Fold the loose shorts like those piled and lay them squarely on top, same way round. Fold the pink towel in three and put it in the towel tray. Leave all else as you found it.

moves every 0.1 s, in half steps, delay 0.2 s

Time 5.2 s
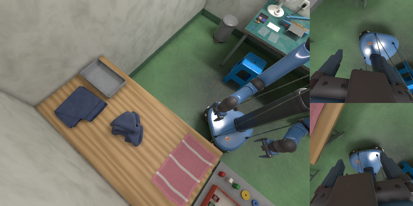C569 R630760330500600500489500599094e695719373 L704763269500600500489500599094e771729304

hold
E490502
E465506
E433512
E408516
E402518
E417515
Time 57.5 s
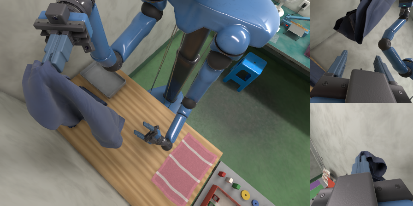C569 R456564289500492400400500500003e461649357 L493714294424446535564440547070e576729341

L453460507502502496495
L451460511502502496500
L451464514502502496500
L451464517
L453466520
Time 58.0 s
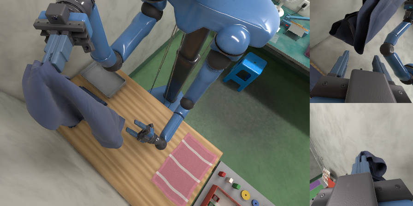C569 R456564289500492400400500500003e461649357 L482706295423447536564438545062e572728339

L459470520
L465474517502500499497
L475482514
L485490510
hold
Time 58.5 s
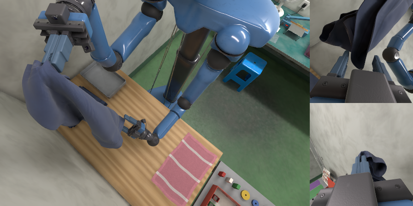C569 R456564289500492400400500500003e461649357 L468696300422448536563436544062e567727339

hold
L501498502
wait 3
L501500502498500501460
L501500502498500501460
L500498500500500500460
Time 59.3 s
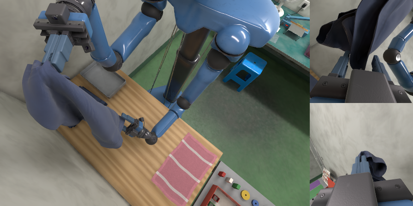C569 R456564289500492400400500500003e461649357 L466695301422449536563436544059e566727339

hold
L501498502500500500460
L501500502500500500490
L501500502500500500490
L501500502500500500491
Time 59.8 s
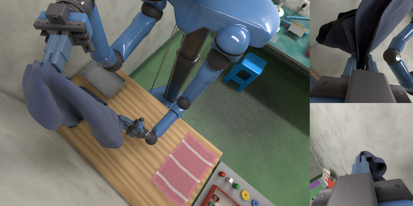C569 R456564289500492400400500500003e461649357 L466695301422448536563436544026e566727339

hold
L500498500500500500490
L500498500500500500490
L501498502500500500494
L501500502500500500493
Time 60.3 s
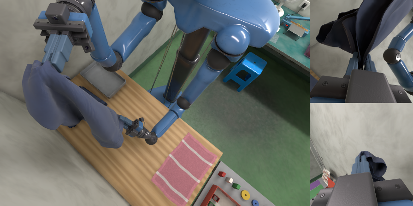C569 R456564289500492400400500500003e461649357 L466695301422448536563436544013e566727339

L501500502500500500493
hold
hold
hold
hold
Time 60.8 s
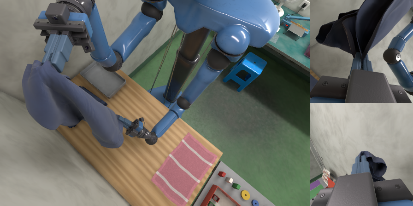C569 R456564289500492400400500500003e461649357 L466695301422448536563436544007e566727339

hold
hold
hold
hold
hold
hold
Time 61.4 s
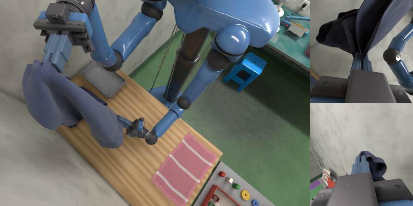C569 R456564289500492400400500500003e461649357 L466695301422448536563436544007e566727339

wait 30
R498500504 L502496499497498500500
R495504507 L503494497496496498500
R491508511 L508490493493494498500
R485512516 L511484491490494498500
R477520520500502500500 L514478485485492498500
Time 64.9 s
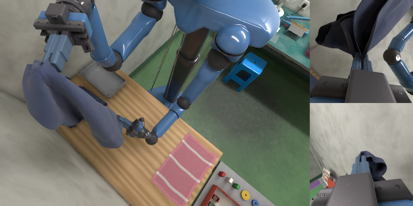C569 R456565290501491400400500499003e461649357 L467694300422449536562436546007e566727339

R473526524 L515476484480488496500
R471528528 L518472481479486494500
R470530529502500499500 L520470480478484496500
R468532530503500500500 L520470480478484496500
R470532529 L520470480476484494500
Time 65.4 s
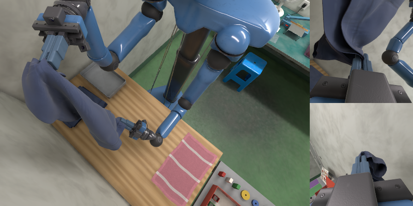C569 R449571295500492400400500500003e455655362 L470689296416458535555442561007e568727338

R471532528500500500500 L518470479476484494500
R471532528 L517470480478486496500
R471534528502502499500 L517470480478486496500
R473532527 L517472483475484495500
R474532525501500502500 L515472484475484495500
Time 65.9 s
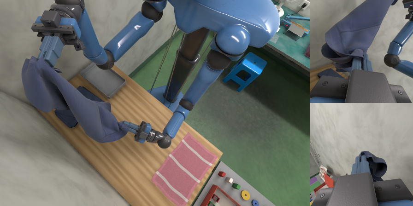C569 R441580303499493400400500501003e448664369 L475681290410469530542455579007e570726335

R477532525501500502500 L512472484476484494500
R477534525 L512472484476484494500
R477534523 L511472485478486496500
R479534521500500500500 L508472488478486496500
R479534521502502499500 L506474489476484494500
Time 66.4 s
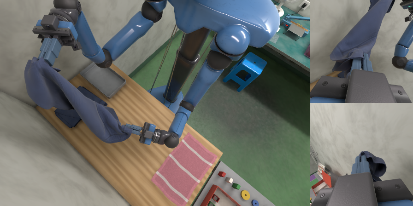C569 R433590310498495400400500502003e444672377 L479674285404481522527474593007e570725332

R480534520 L506474489476484494500
R483534520501500502500 L506474492476484494500
R485534519501500502500 L503476495476486494500
R486534517 L499476496475490495500
R486534517502500499500 L497476497473492494500
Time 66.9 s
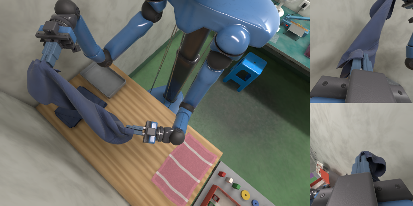C569 R428600315497496400400500503003e442681384 L481667282401490511512494599007e569724329

R486536517 L499476498474494491500
R488534516503500500500 L499476498474494491500
R488534516 L499476498474494491500
R489534518 L499478498474494491500
R489534518501500502500 L499478498475494493500
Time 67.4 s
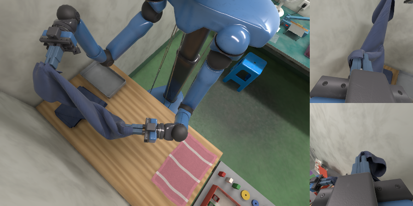C569 R423610320497498400400500503003e443688391 L480660281400499505505518598007e566721324

R489534518503500500500 L499476498475496493500
R489534518 L499478498474496491500
R489534518 L499478498474494491500
R489534518 L497478500474494491500
R492534518503500500500 L496478498472494492500
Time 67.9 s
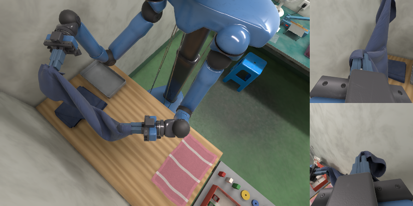C569 R420620324497500400400500503003e444696397 L480655280400508500503541591007e561716319

R492534518 L496478498472494492500
R492536518 L499478498474494491500
R493536517502500499500 L499478498474494491500
R493536517503500500500 L497480500474494491500
R493536517 L497478500474494491500
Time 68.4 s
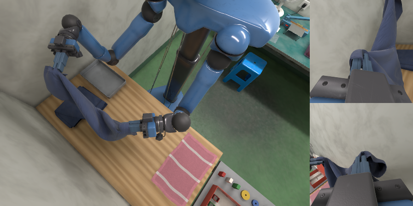C569 R417630329497501400400500503003e447703403 L479649280401515491503563578007e556712315

R495538515 L499478498474494491500
R496538514503500500500 L496480498475494493500
R498538515 L496480498475494493500
R498540515 L499480498472494492500
R499542514502498499500 L497480500472496492500
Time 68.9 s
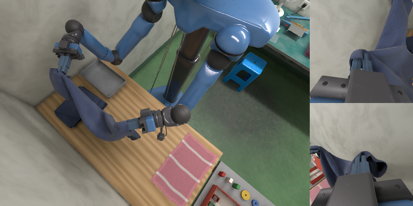C569 R415641333496503400400500504003e452709408 L477644279404520482505580560007e551707312

R501540513 L497480500474496491500
R501542513503500500500 L497480500474494491500
R502544511 L496482501474494491500
R504544510 L497482500474494491500
R504544510503500500500 L497480500472494492500
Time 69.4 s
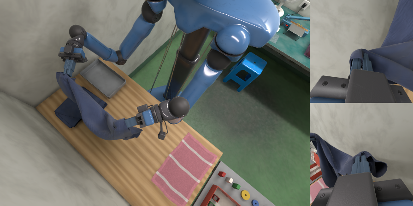C569 R415652337497505400400500503003e458715413 L476639279406522472510592538007e545703312

R505546509 L496482501474496491500
R508548509 L496482501474498491500
R509550508502498499500 L494482502475500490500
R511552509503496500500 L494484505474500488500
R511554509 L492484507474500488500
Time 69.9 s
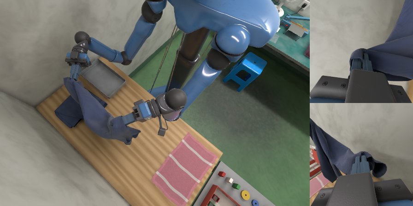C569 R416665339497507400400500503003e466722418 L475634279409521463517597515007e540699313

R512556508503498500500 L491484508474502488500
R515558508503498500500 L488484508475502487500
R516560510503498500500 L488486508475502487500
R516560510503498500500 L488486511474502488500
R518562508502496499500 L488486511475500490500
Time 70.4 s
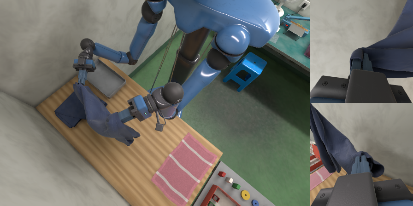C569 R419681341499509400400500501003e477727422 L472630280412523459528595491007e535695314

R519564507502496499500 L486484512475500490500
R519566507503498500500 L485486513474502488500
R522564507503498500500 L486486512474502488500
R524566506503498500500 L486486512475502487500
R524564506503498500500 L486488512477502489500
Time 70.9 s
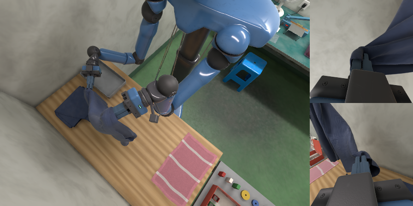C569 R424699343501511401400500499003e488731427 L468627283414522455539587469007e529693317

R521558506 L486488512478500490500
R517548504503498500500 L489490509482500492500
R514536504 L491492508486502493500
R510524502500498500500 L494494505489500496500
R507514502500498500500 L497496503493500498500
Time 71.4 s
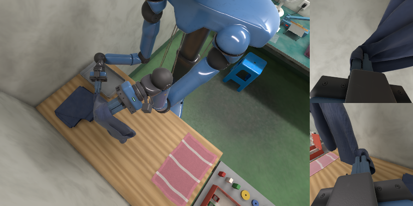C569 R429715344503514401400500497003e498733431 L464624286415522452547574452007e524690321

R503506500
hold
hold
hold
hold
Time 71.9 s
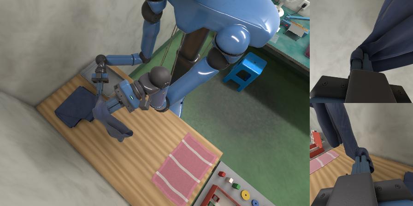C569 R431719345504514401400500496003e500733432 L463623286415521451548570448007e523690322

hold
hold
hold
hold
hold
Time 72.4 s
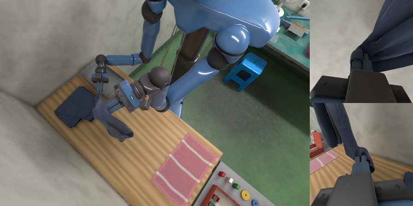C569 R431719345504514401400500496003e500733432 L463623286415521451548571448007e524690322

hold
hold
hold
hold
hold
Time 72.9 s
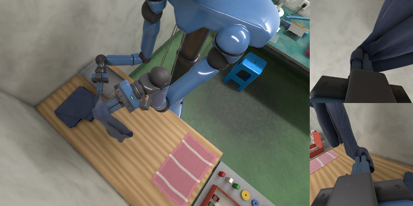C569 R431719345504514401400500496003e500733432 L463623286415521451548571448007e524690322

hold
hold
hold
hold
hold
